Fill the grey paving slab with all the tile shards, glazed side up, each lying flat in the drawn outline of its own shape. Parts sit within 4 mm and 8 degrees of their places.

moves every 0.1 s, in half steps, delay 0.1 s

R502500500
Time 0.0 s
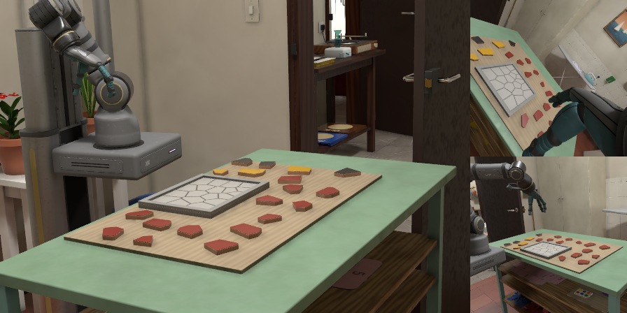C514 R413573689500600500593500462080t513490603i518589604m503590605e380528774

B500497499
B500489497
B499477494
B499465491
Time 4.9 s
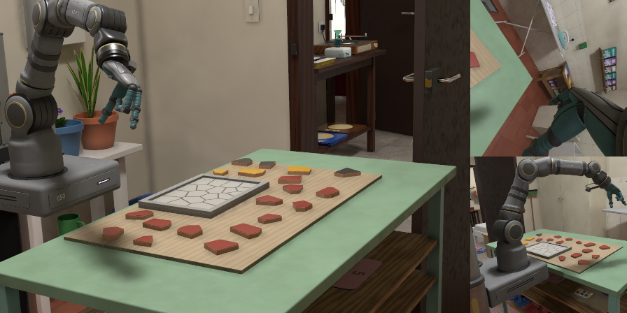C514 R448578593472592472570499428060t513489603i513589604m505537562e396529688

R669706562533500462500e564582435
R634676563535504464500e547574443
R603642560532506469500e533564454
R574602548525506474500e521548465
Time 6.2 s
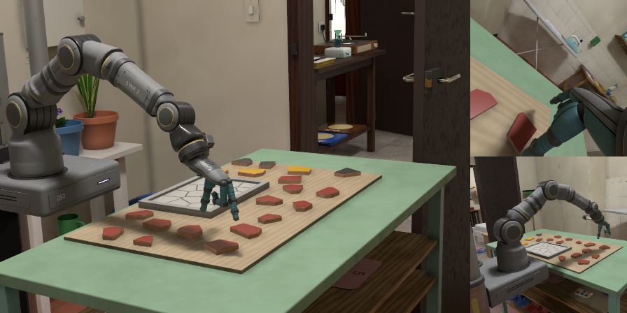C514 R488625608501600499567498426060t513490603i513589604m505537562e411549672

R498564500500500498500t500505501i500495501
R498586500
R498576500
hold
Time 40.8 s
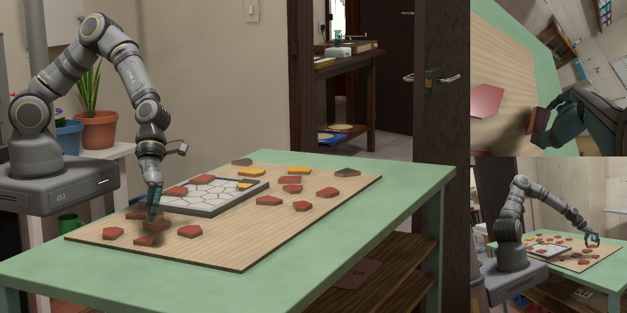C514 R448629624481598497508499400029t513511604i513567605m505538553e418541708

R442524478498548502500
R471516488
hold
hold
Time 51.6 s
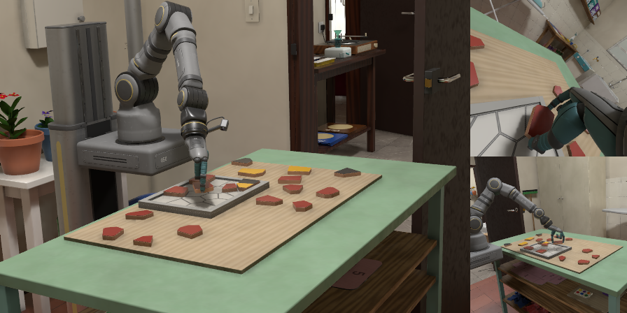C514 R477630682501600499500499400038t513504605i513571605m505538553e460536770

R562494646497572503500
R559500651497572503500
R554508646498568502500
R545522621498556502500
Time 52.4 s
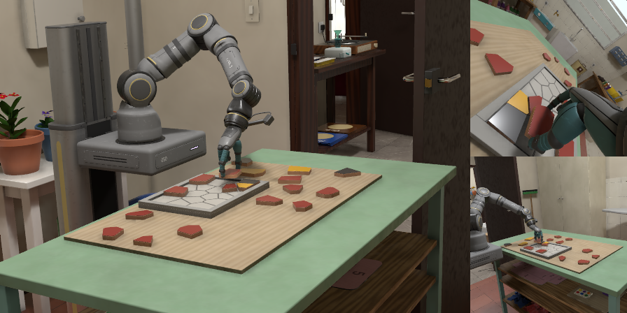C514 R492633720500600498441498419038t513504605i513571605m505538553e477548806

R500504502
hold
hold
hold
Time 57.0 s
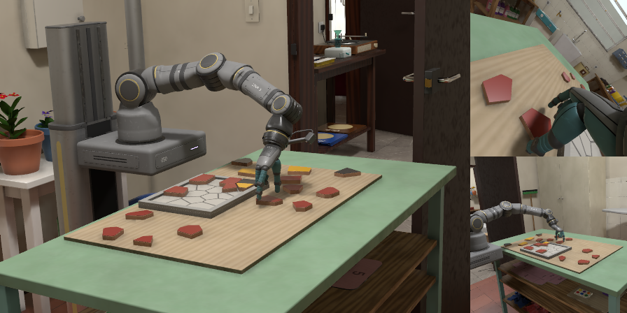C514 R515638686499600498440498420046t512500605i513579605m505537562e484574770

R498530502t500511500i500488500
R498516500t500511500i500488500
Rt500510500i500495500
Ri500495500
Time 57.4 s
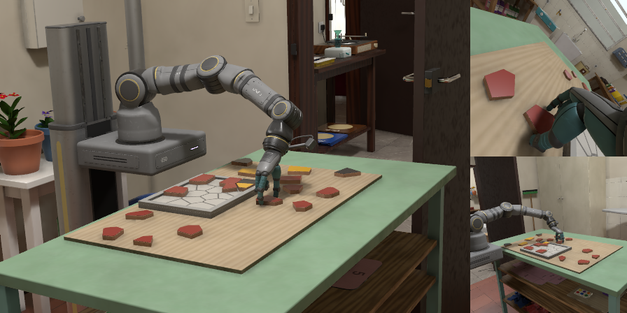C514 R515642686499600498439498421031t512509605i513568605m505537562e484576770

R500498500t501500500i500496500
R500494500t501503500i501491499m500500498
R500486500t501508499i501487498m500500497
R500474498500498500500t500510499i501489498
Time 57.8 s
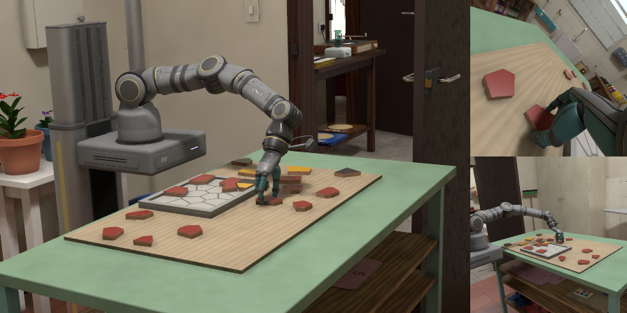C514 R515642686499600498439498421026t513511605i513564605m505537562e484576770

R498456492500490500500t500514498i501488498m500500497
R497442484500474500500t500514498i501488498m500500497
R492438471500446500500
R483444459500420500500i501487498m500500497
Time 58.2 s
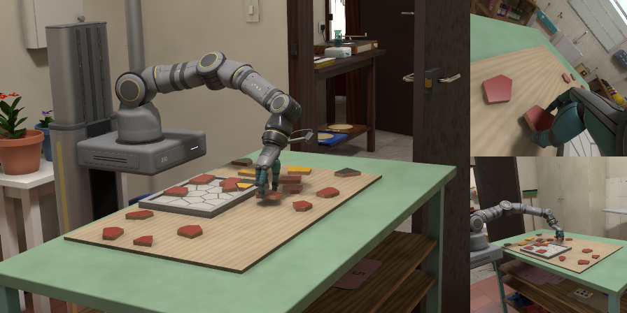C514 R515637685499600498442498418024t513512605i513562605m505537558e484572771

R471462459500398500500t501512498
R457480470500386500500t501511499i502488498m500500498
R443494494500386500500t500509499i501490498m500500498
R434498516500392498500t500508499i501492498m500500498
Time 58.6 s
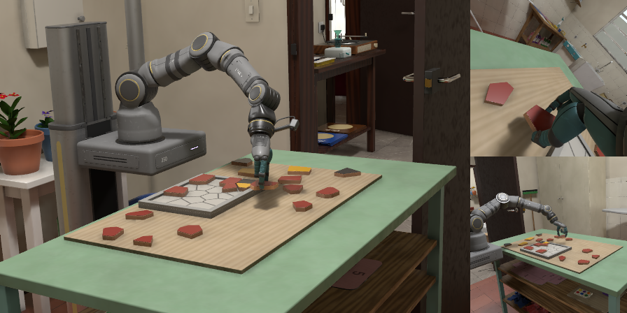C514 R512630679500600499486499401024t513512605i513562606m505537555e478557772

R428498536498402498500t500507499i500493499m500501498
R423494551498410498500m500501500
R423492560498420498500t501510499i501491499
R420490566498426498500t501511498i502489498m500500499
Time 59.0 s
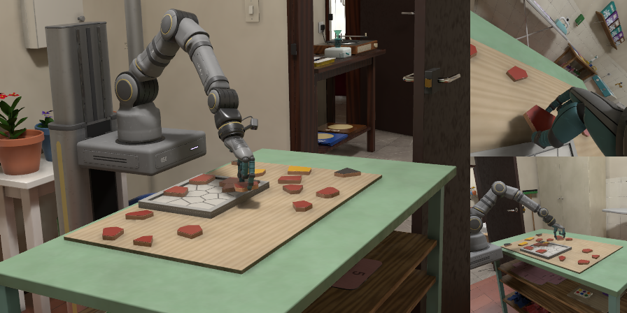C514 R501631683501600500539500408026t512512605i512563605m505538553e458539763

R419490571498432498500i501490498m500500499
R416490575498436498500t500509499
R411492583500438498500e332492499
R407492590500436500500t500510499i501490498e335504513
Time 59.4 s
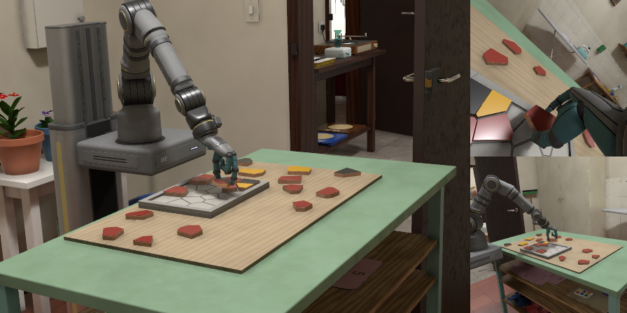C514 R488631694501600499570498428025t513512604i513562605m505538553e431533758

R402496595502436500500t500511499e340512526
R400502595502438498500t501512499e350522534
R415514582502448498500e377528528
R436526563502460498500e409532515
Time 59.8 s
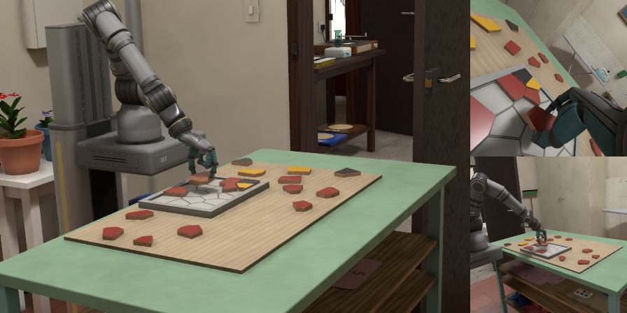C514 R473631708501600498589499455025t512512604i513562605m505538553e407533761

R461526539502476498500t500510499e446526504
R480520521
hold
R498504502502498500500
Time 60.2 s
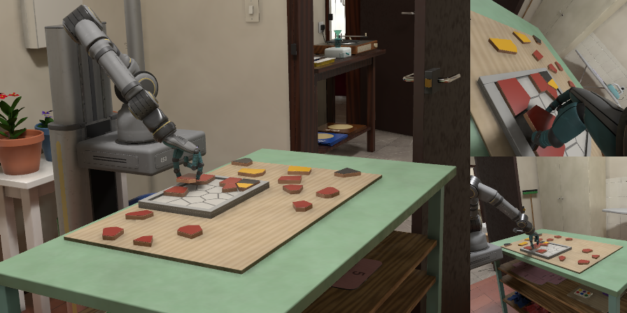C514 R465634716502600498596498471025t512512605i513562605m505538553e395537763

hold
hold
R502502500502500502500
R504504501
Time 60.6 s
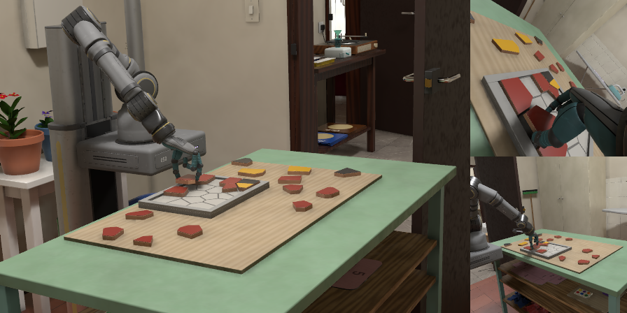C514 R465635717502600499596498472025t512512605i513562605m505538553e395538762

R504512501502500502500
R502516502
R500516500
R498512500
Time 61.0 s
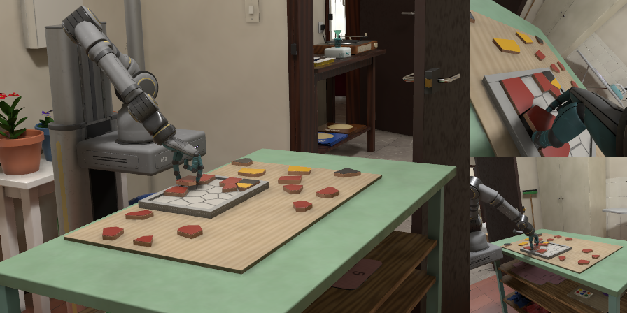C514 R465636717502600500596499472025t512512605i513562605m505538553e395538761

hold
hold
hold
hold
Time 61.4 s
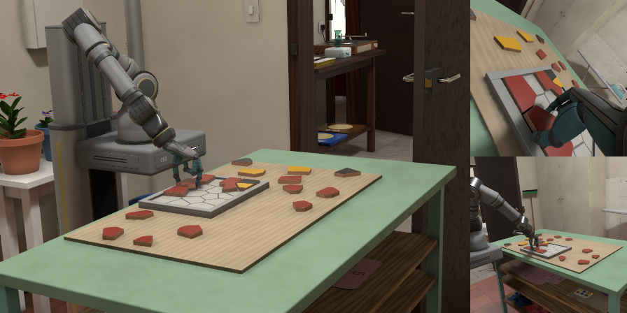C514 R465638717502600500596499472025t512512605i513562605m505538553e395539760

hold
hold
R502500500
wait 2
Rt501508499i501493499
R502502500t500503500i500498500
R502500500t500499500i500501500
R502498500t500498500i500501500
R500486500t500498500i500501500
R502474502t500498500i500502500
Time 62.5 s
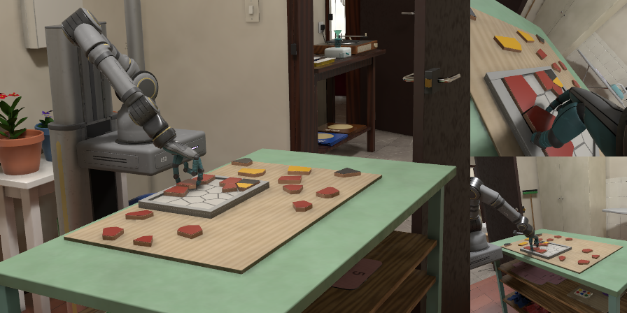C514 R465638717502600500596499472028t512510605i513564605m505538553e395539760

R514454507500492500500t500495500i500507500m500500501
R532444516500482500500t500490500i500512500m500499505
R566452533500462500500t500486500i500516500m500498506
R599468550500444500500t500490500m500499506
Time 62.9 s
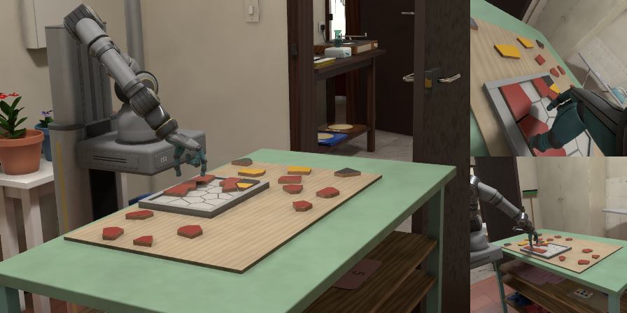C514 R468631719502600500597499477038t512504605i512573606m505537555e396536763

R626484565500428500500m500500505
R643494574500420500500t501499500
R650498578500414500500
R652500580500414498500m500500501
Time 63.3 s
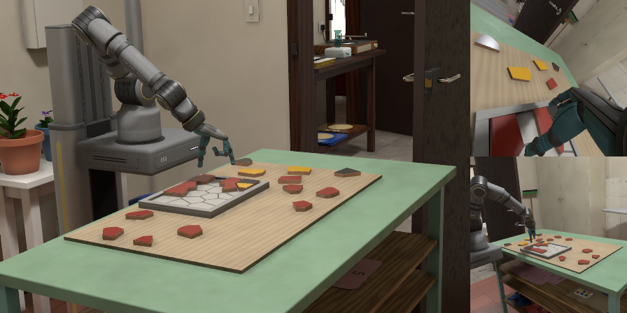C514 R486628728501600501599499514051t512496605i512582605m505537561e403538757

R655500581500412498500
R655500581500412498500m500500501
R655500581500412500500
R655504581500412500500
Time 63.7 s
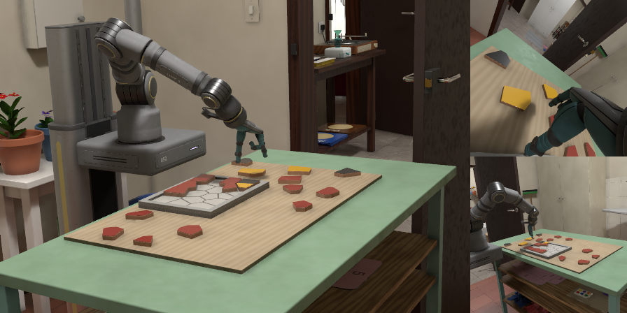C514 R510628740501600501582498557051t513496605i512582605m505537562e420546744

R650522578500416500500
R639544574502422498500
R612558562500438498500
R580558546500454498500
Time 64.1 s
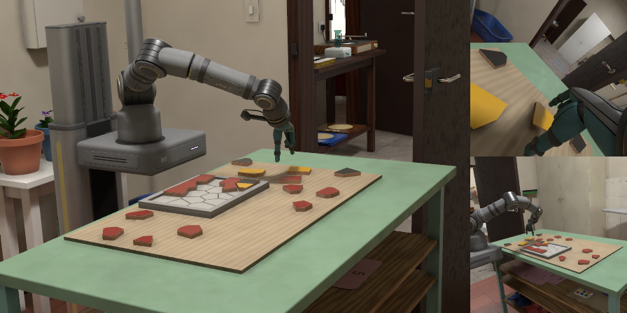C514 R533632751501600502549498587051t513496605i512582605m505537562e446559739

R547542527
R523522513500486498500
hold
R502502500
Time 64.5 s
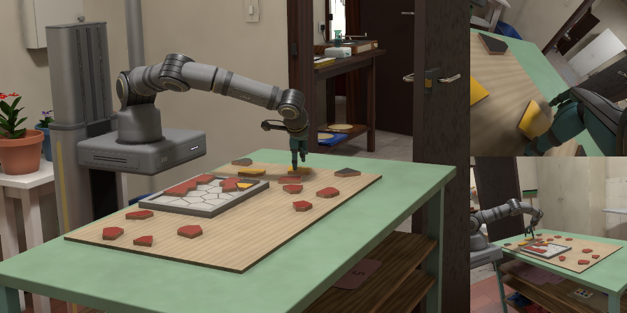C514 R541638756501600502535498594051t513496605i512582605m505537562e460570743

R500500498500500500500
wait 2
R498516502500502500500t500502500i500498500
R497530503t500507500i500492500
R495528503t500511500i500489500
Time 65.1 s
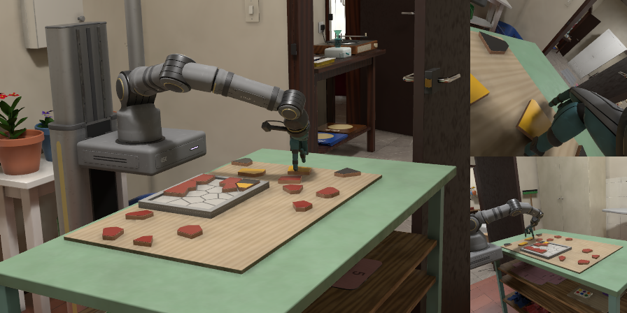C514 R541639756501600502535498594050t513496605i512582605m505537562e460570743

R497516503t500510500i500489500
Rt500509500i500491500
R500498500t500507500i500496500
R500496500t500497500i500500499
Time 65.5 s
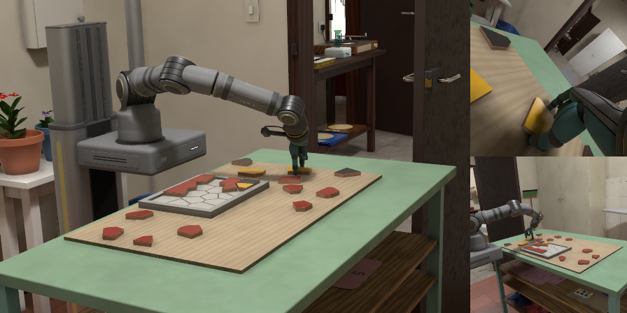C514 R540642757501600502535498594033t513507605i512569606m505537562e460571742

R500494500t500500499i501496500m500500499
R500486500t500505499i501491499m500500497
R498474498500502500500t500512499i501487499
R485456489500508500500m500500497
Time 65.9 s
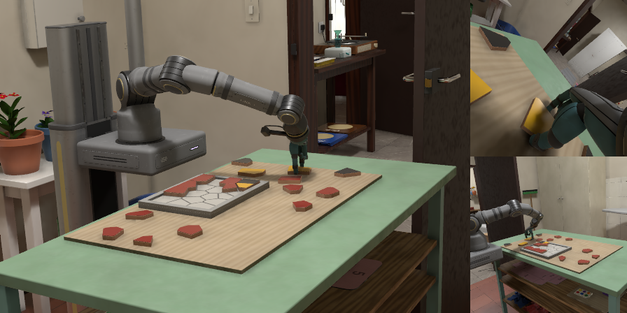C514 R540642757501600502535498594031t513507605i513567605m505537561e460571743

R466440477500520500500t501514499i501487498m500500497
R434432449500540500500
R400434427500560500500m500500497
R372452407500576500500
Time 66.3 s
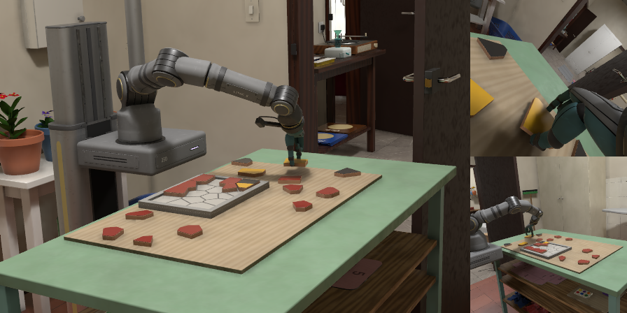C514 R537634754501600502543498590030t513509605i513566605m505537558e454564741

R353474397500586502500e327416505
R343490391500592502500t501513499m500500498
R341498389502594502500
R341500387502594502500t501512499i501488499m500500498
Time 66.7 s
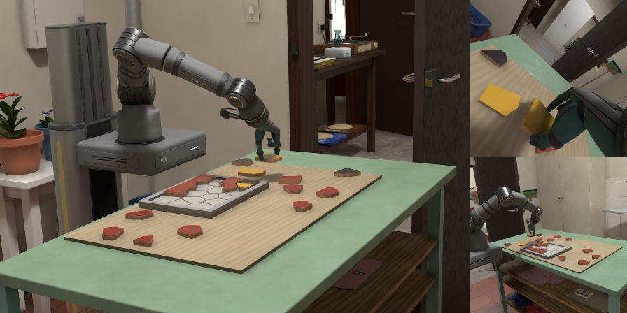C514 R516628739502600501577498564030t513509605i513566605m506537555e428551740

R341500387500594502500i501489499m500501498
R342502385500594502500
R343500387500594500500t501511499
R343500387500594500500t501510499i501490498
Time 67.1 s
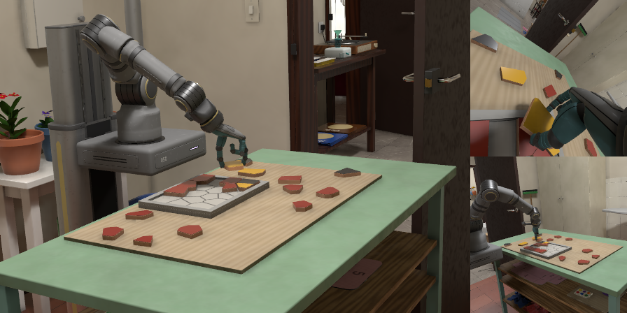C514 R492628721502600500598498519030t513509605i513566606m506538553e408542749

R343502387500594500500
R347508390500592502500t501509500i501491499
R357516398500586502500t500510499
R386530418500568502500t500511499i500490499
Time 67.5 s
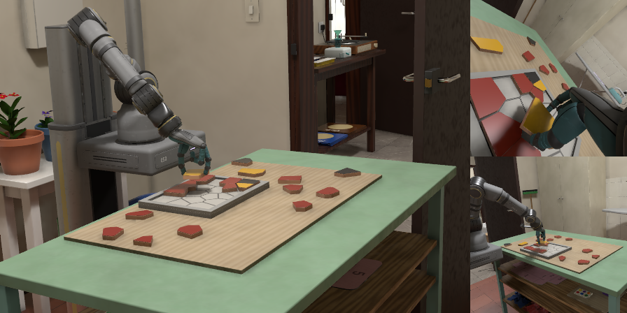C514 R467628704503600500595497469031t513508604i513566605m506538553e399538759

R418538442498550502500t501513499i501488498
R452534465
Rt500511499
R492508493500506500500i501489498
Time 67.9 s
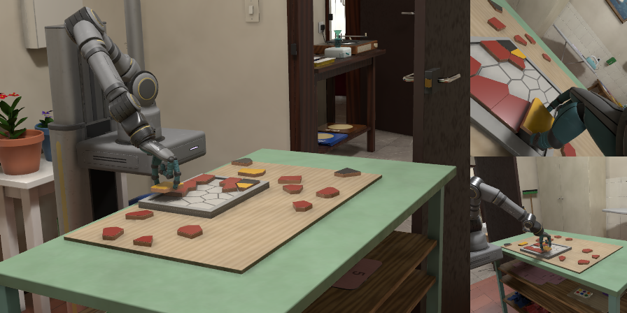C514 R452633693502600499581498441030t513509604i513566605m506538553e397538759

R500502498500502500500t500510499i500490499
hold
Ri501491499
hold
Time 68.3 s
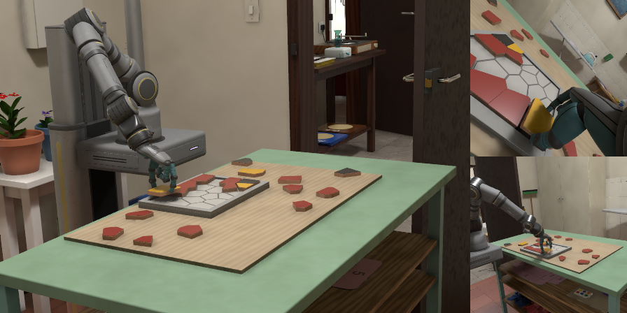C514 R451634692502600499579498439031t513508604i512566605m506538553e397539759

R503500497t500509500
R505504495500502500500
R505512495
R503518497t501511499i501490499
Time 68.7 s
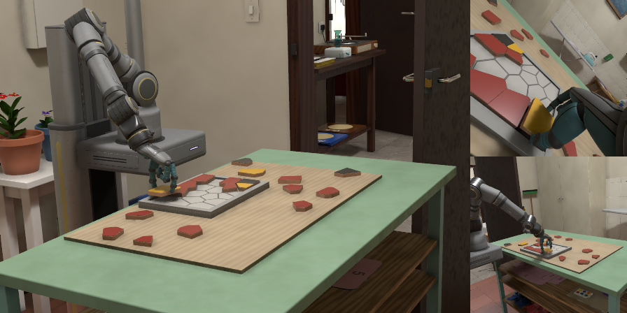C514 R451635692502600499579498439031t513508605i513566605m506538553e397539759

R500518498t501514499i501488498
Ri501487498
R498506500
Rt501512499i501488498
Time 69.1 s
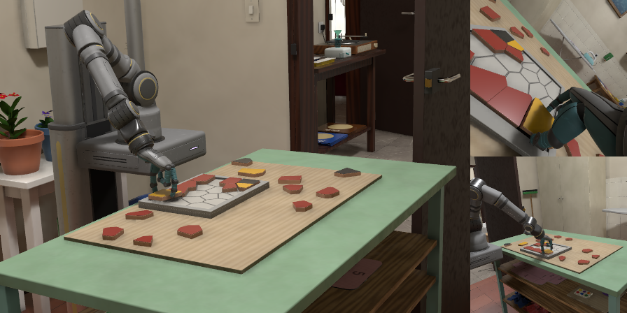C514 R451637692502600499579498439030t513509605i513566605m506538553e397540757

Ri501489498
Rt501511499
Ri501490499
hold
R502500500t500508499i500492499
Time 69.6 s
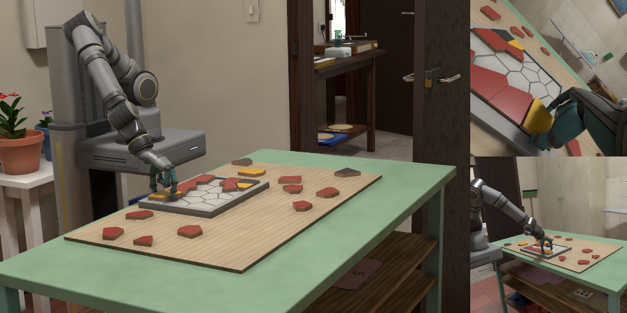C514 R451638692502600499579498439030t513509605i513566605m506538553e397541757

Rt500502500i500497500
R502502500t500499500i500500499
Rt500499500i500501500
R500498500t500498500i500502500
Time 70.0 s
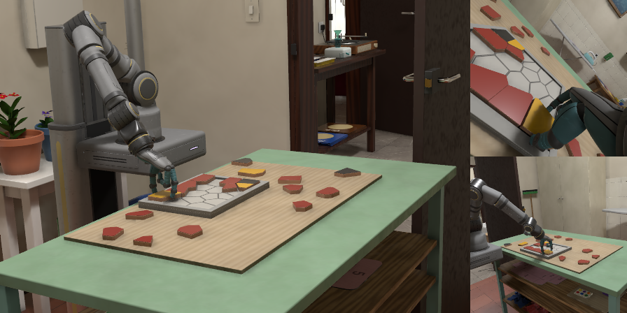C514 R451638692502600499579498439032t513507605i512567605m506538553e397541757

R500486500t500498500i500502500
R502472502500498500500t500495500i500507500m500500501
R511454512500492500500t500490500i500512500m500499505
R524444526500480500500t500492500i500511500m500498506
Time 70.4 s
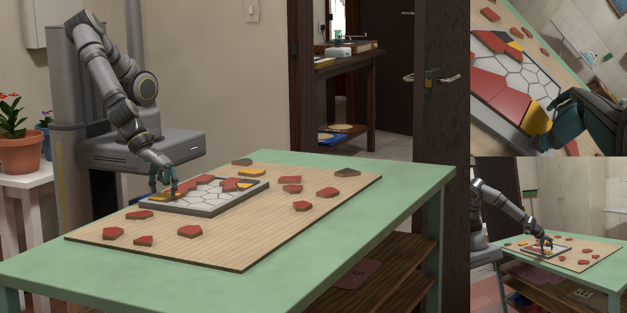C514 R451636692502600499579498439038t513504605i512572605m505538553e397540758

R549452555500458500500m500499506
R573468582500434500500t500499500m500500505
R595486606500416500500
R606494620500406500500
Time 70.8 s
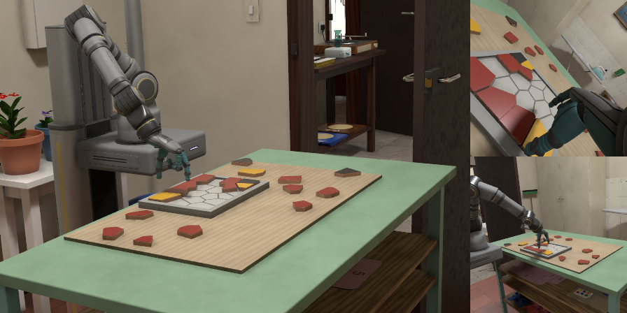C514 R459629700502600499591498458049t513497605i512581605m506536560e397537762

R611498625500400500500m500500501
R612498629502398500500
R614500631502398500500
R614500631502398500500
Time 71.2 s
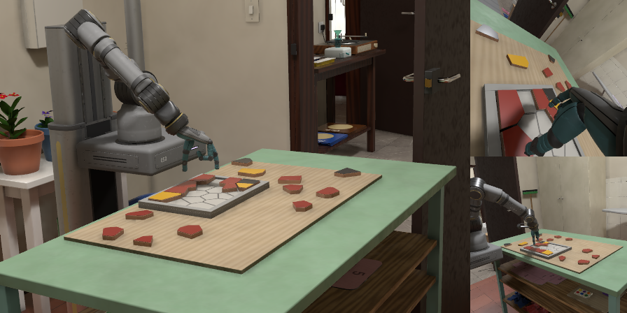C514 R476628720502600500600498510048t513497605i512581605m505536562e398540757

R614500631500398500500
R612504631500398500500
R609522626500400500500
R601542619502406500500
